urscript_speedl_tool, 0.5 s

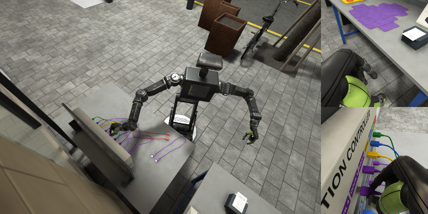R -299 1102 482, -45 81 -38, -66 -2 75, 1, tips 14 37 123, 15 61 126, 7 45 63, -10 43 55, -22 42 50. L 807 1130 469, -49 80 -33, -55 0 83, 18, tips 15 -24 124, 15 -70 125, 7 -43 74, -10 -41 66, -21 -39 59. Base. Camera 1310, 6 82 57, 100 -8 0

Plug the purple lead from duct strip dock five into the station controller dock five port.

speedl(in_tool([0.007, -0.004, 0.007, 0.16, 0.00, -0.13]), a=5) # right
rq_move(253) # right
set_thumb([0.000, 0.000, 0.000]) # right
set_index([0.000, 0.000, 0.000]) # right
set_middle([0.000, 0.000, 0.000]) # right
set_ring([0.000, 0.000, 0.000]) # right
set_little([0.000, 0.000, 0.000]) # right
speedl(in_tool([0.000, 0.002, -0.001, 0.00, 0.00, 0.00]), a=5) # left
rq_move(208) # left
set_thumb([0.000, 0.000, 0.000]) # left
set_index([0.000, 0.000, 0.000]) # left
set_middle([0.000, 0.000, 0.000]) # left
set_ring([0.000, 0.000, 0.000]) # left
set_little([0.000, 0.000, 0.000]) # left
set_base([0.000, 0.000, 0.000])
